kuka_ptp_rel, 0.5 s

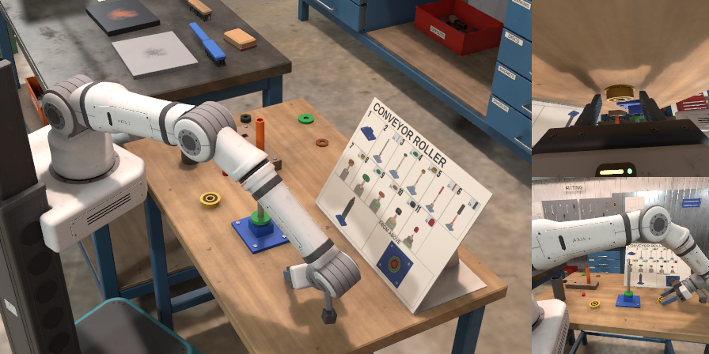R joints 86 73 55 26 96 27, 200 -557 820, 39 66 -64, -86 51 0, 63. Torso joints 515. Camera -757 -1294 1943, 61 54 -59, 66 -75 0

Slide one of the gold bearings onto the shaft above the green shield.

PTP_REL {A1 -0.05, A2 -0.17, A3 0.17, A4 -0.07, A5 -0.20, A6 0.07}
GRIP(33.8)
